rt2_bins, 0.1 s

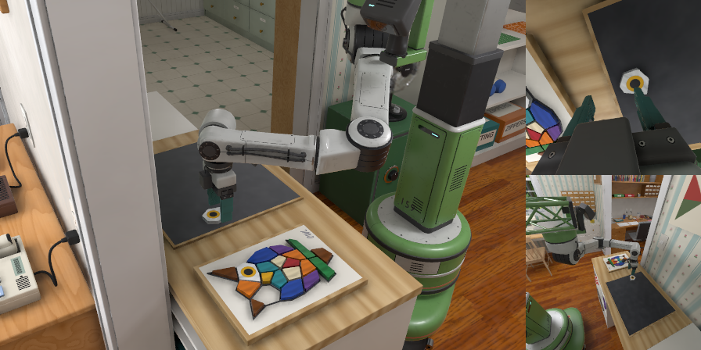R 805 42 69, 0 0 -100, -9 -100 0, 67. Base. Camera 1259 919 818, -46 -70 -55, -84 54 3

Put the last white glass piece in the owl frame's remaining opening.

0 128 121 122 129 128 121 74 128 128 128
